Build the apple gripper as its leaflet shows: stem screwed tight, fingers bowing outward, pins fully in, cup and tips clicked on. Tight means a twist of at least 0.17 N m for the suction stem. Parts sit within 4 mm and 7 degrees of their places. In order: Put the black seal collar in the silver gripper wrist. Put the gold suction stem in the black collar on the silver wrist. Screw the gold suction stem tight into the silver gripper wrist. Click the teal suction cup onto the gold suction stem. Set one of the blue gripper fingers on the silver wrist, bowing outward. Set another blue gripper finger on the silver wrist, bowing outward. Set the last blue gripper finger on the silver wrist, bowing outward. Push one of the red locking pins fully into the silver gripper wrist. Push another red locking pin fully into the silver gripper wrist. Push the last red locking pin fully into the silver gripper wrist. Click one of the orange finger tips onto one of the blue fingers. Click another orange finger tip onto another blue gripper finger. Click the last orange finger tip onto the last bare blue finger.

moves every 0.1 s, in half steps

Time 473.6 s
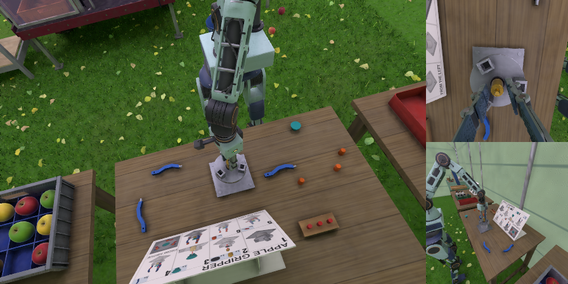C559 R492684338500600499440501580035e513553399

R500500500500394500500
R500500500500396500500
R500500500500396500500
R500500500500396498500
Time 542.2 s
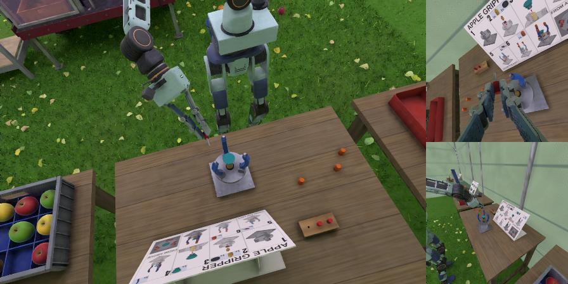C559 R474639343550568447413544476013e442570466

R470536521480474520500
R475556516482474518500
R481574512482476518500
R489592507482476520500e460566504
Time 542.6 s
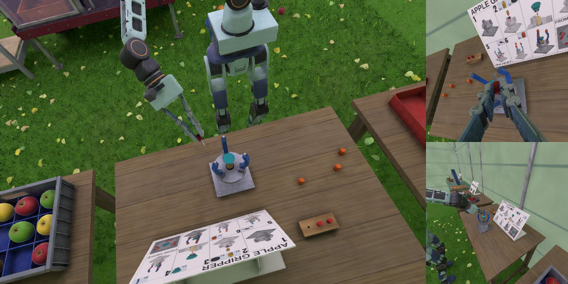C559 R469648347551567446415529456013e434579469

R496602504482476520500e464572497
R498608502482478518500
R502610500484480518500
R507600493485484515500
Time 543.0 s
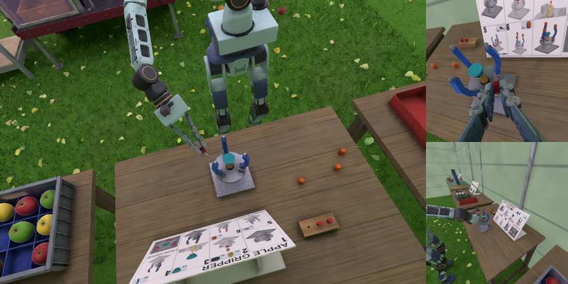C559 R468673347551567446423508437013e427595467

R515592487489486513500
R516570482
R516544482498498502500
R509520491
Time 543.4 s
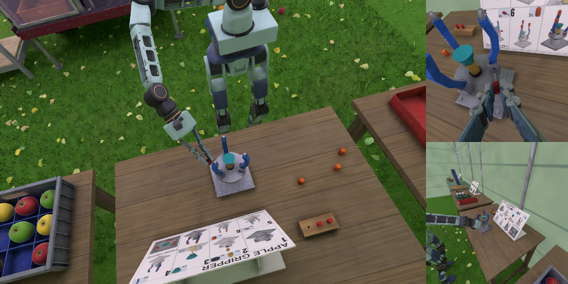C559 R471688344551566445427500432013e426606462

hold
R500500500
hold
hold
hold
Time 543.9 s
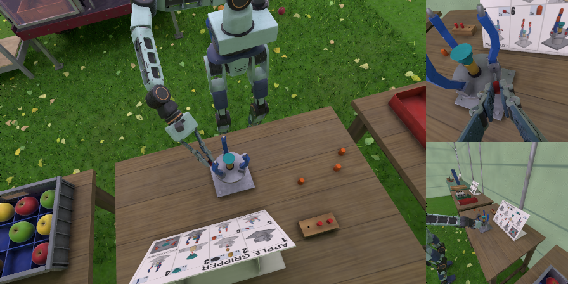C559 R471689344551566445427500432013e426606461

R505498491
R510498483500502500500
R514500483
R513500485
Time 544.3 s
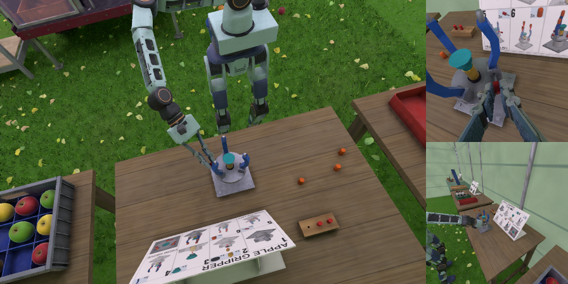C559 R474689341550567445426500432013e427606458

R513498485
R516500482
R516500480
R514500483
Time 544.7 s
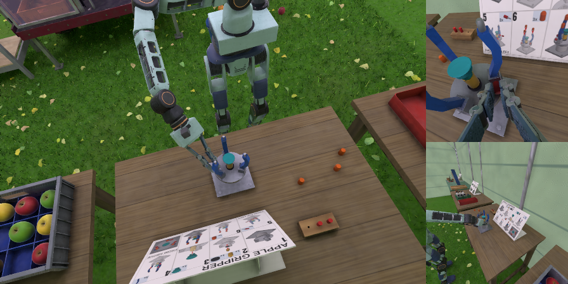C559 R477689337551567445426500432013e429606455

R509500489
hold
R505500493498500500500
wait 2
R504500496
R502500498498500500515
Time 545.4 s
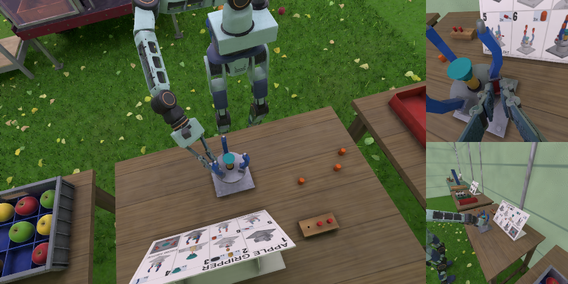C559 R477689337550567445427500432013e429605454

R502500498498500500511
hold
R502502500500500498500
hold
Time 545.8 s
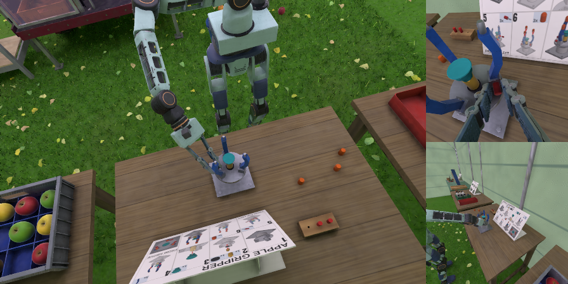C559 R477689337550566445427499432023e429606454

hold
R489484513
R478462524502502500500
R476432524504504498500
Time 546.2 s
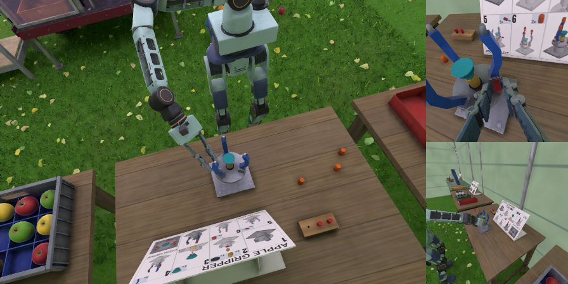C559 R476687338550566445426500432024e428603457

R486412517505506493500
R493400509507508491500
R498394502507510491500
R502390498509512491500
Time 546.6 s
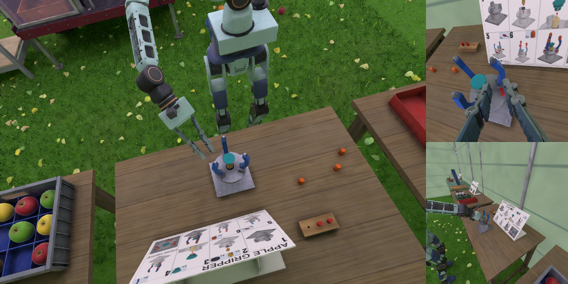C559 R473664342550566445422507438024e431589463

R506392495511512489504
R511398493513516485500
R517412490516520480500e528454499
R525434486518522478500e525466492
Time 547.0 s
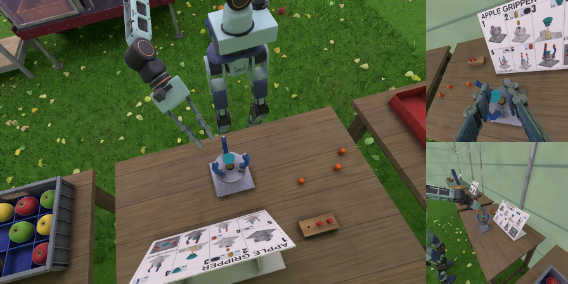C559 R475644341550567445417519448028e438576464

R530456481518524478500
R532478481518524478500
R536490480518524478500
R536498480518524480500
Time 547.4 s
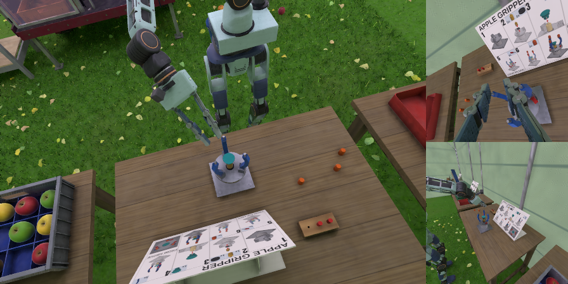C559 R482636337551566445414541470028e443571460

R536500480518524480505
R534500481518524480500
R534500481518526480503
R538500478518526478500
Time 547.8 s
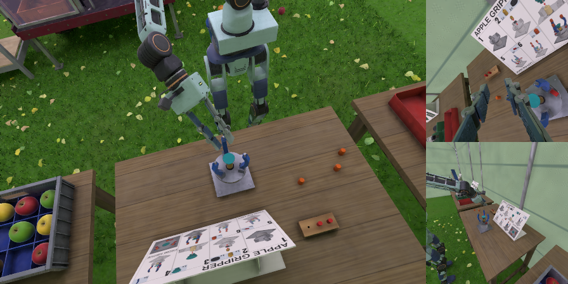C559 R490636332551566445418557493032e449567455

R538500480518524478500
R536500480520524480500
R536500480520524480503
R538500480518524480500
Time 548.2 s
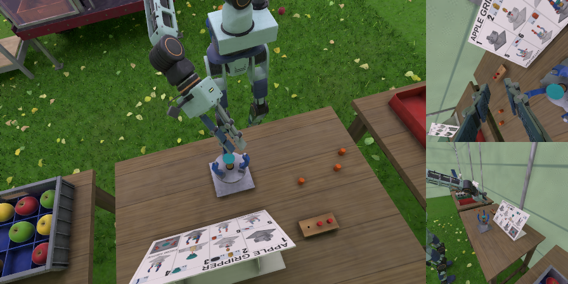C559 R498636329552566446427567514031e455565450

R536500480518526480500
R534500481518526480500
R536500480518524480500
R536500480518524480500
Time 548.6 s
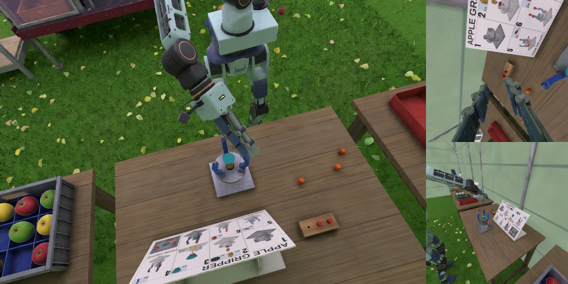C559 R507636324552566446445574539034e462564445

R536500480518524478504
R536500480518524478500
R536500480520524480505
R538500480520524480500
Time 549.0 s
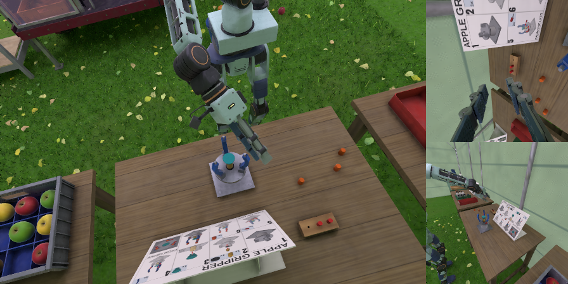C559 R514636320552566446464575556039e468563440

R538502480518526480500
R534508481518526480500
R534512481518524480500
R536518480518524480500
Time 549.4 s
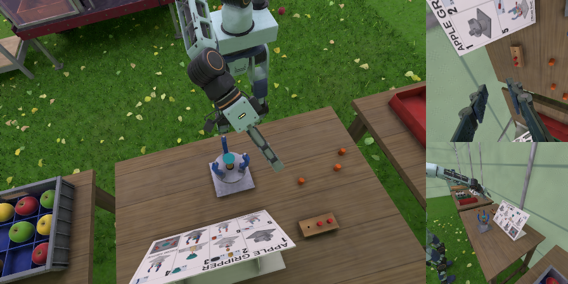C559 R522637316552566446487569571039e475563435

R536526480518524480505
R535534483520526480500
R534540481520526480500
R534546481518524480497
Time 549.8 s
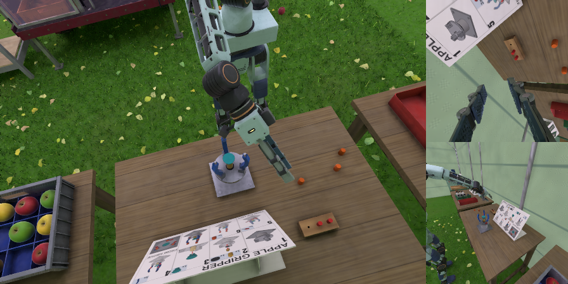C559 R531644311552566447514555582044e480566430

R533554483518524480500
R533562483518524480500
R533564483518524480500
R535568483520526478500
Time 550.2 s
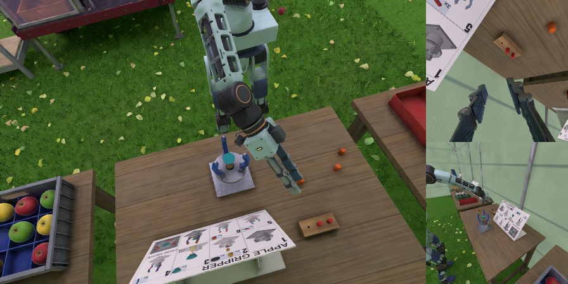C559 R537655308553566447533541585041e484574422

R533568483518526480500
R531570483518524480500
R531570483518524480500
R533572483518524480500
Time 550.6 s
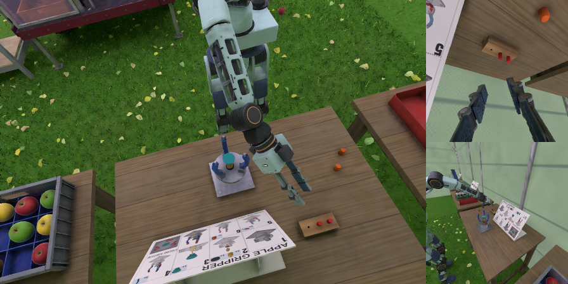C559 R545672304553566447556519580041e489583415

R535570485518524480500e517554470
R530576481517522484500e517562470
R528578481513516487500e518564474
R521564484505510493500
